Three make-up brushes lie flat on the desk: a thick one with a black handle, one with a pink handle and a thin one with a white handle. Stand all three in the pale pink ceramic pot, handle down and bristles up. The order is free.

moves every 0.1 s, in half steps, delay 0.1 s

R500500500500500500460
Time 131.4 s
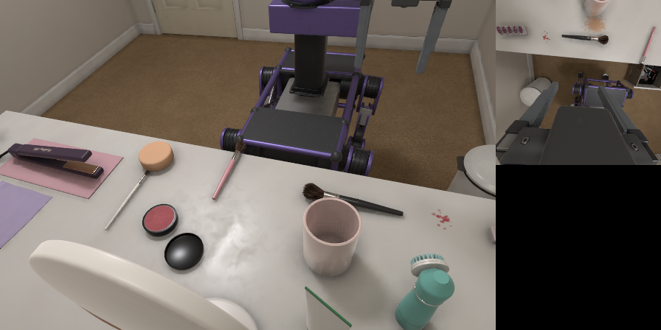C547 R553570367500600500407500536080e544468445

R484508504499500501500
R459522509494500503500
R434534515491500503500
R420542520490500504500
R414546520489500505500
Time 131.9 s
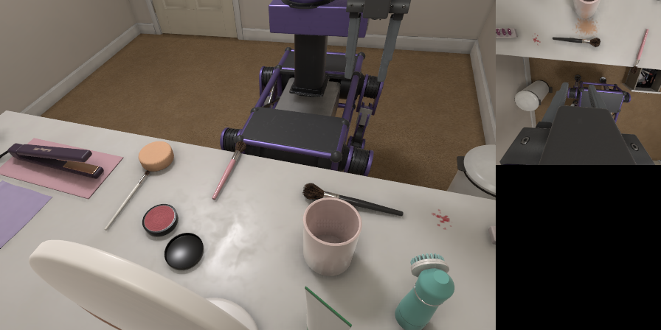C547 R543576369498600495407500536040e542467447

R414546520487500504500
R414546520487502504500
R413546521489502505500
R414548520489500505500
R414548520489500505500
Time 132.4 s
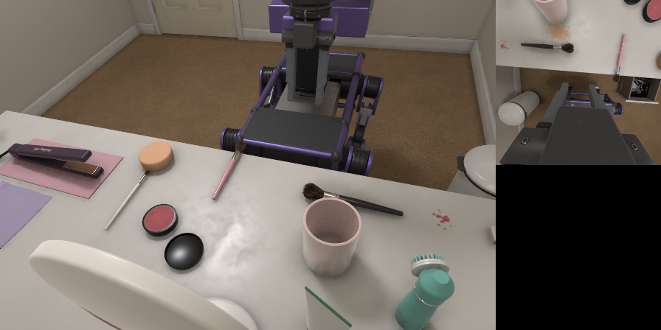C547 R517590375494598483407500536040e533467448

R416548518489500505500
R417550520489500505500
R417552520489502505500
R419552519489502505500
R429550515490500504500
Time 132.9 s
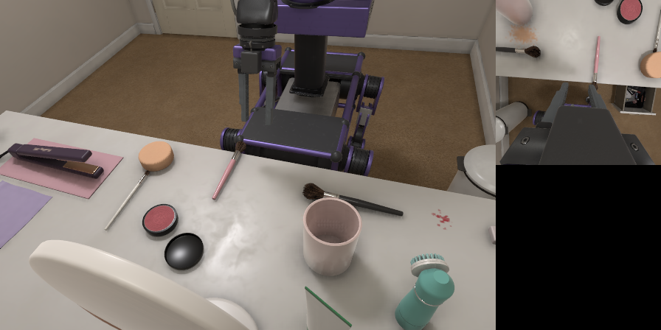C547 R494604380489596473407500537040e520471444

R445546508491500503500
R467532503494500503500
hold
R499502501
hold
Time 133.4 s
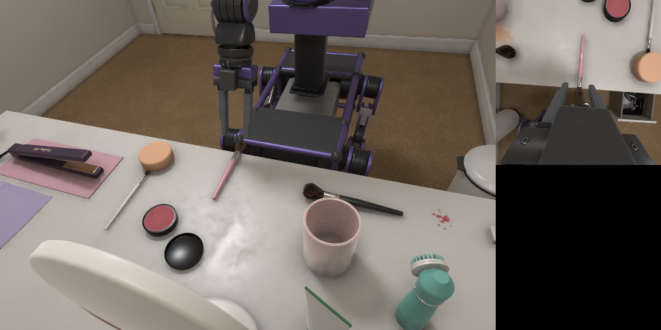C547 R486611382488594468407500537040e512476442

hold
R499512501
R494532500
R494546497
R497550494
R497544494
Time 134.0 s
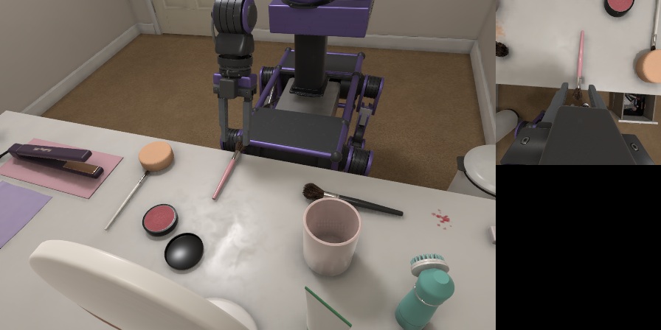C547 R485619381488594469407500537040e509481437

R497534494
R499518496
R499506499
hold
R501500501500502500460
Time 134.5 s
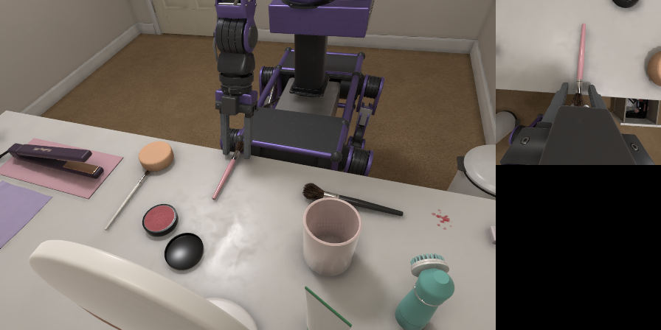C547 R485625380488594468407500537040e507485434

hold
R500500500
hold
hold
hold
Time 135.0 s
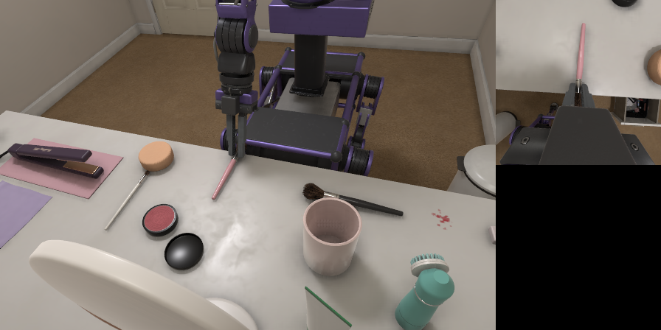C547 R485625380487594469407500538011e507485433

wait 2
R506478495502504496500
R513454488503508492500
R522438477508514485500
R529434464511520476500
R535432456511524473500
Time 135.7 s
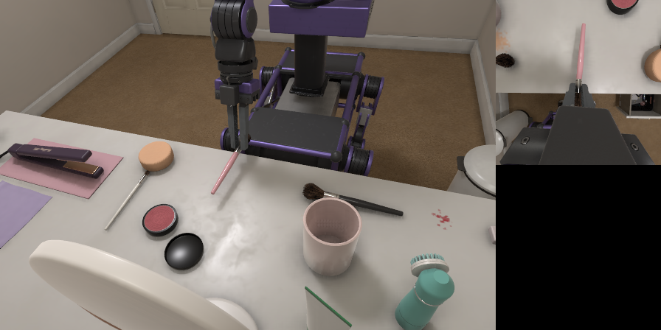C547 R489613375495597474412508548011e510479439

R538432450511524473500
R540436446512524475500
R540438443511524473500
R543440443511524473500
R541442445511524473500
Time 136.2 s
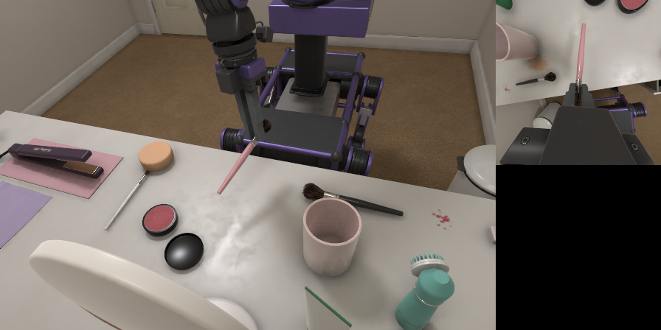C547 R500595361514598484430521568011e513479437

R543446443511524473500
R542446442511524473500
R543448443511524473500
R544450445509524475500
R543454446509524475500
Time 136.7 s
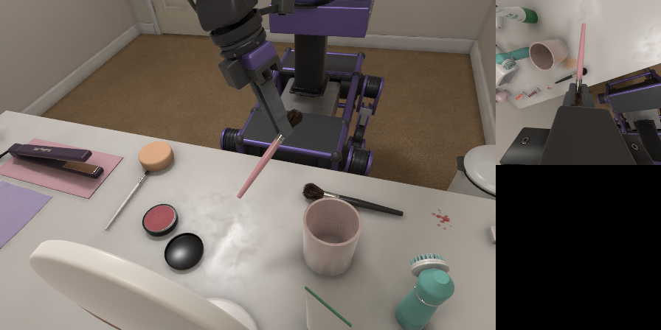C547 R512580345534593488454528584011e513486430

R541458448511524473500
R543462449511524473500
R543464452511524473500
R543470455511524473500
R541476456509526475500
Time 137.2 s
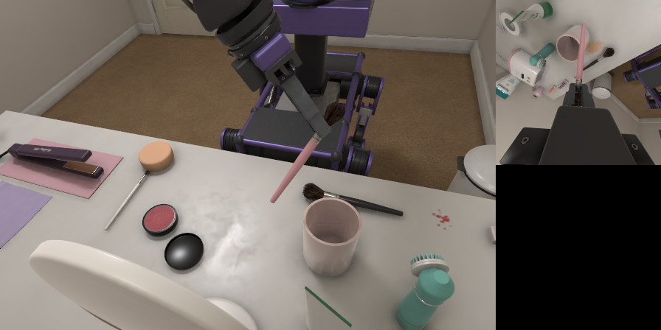C547 R523570333552585488479526594011e513494423

R542482460509526475500
R539488463509524475500
R532496470509520478500
R523500478508516482500
R512502489
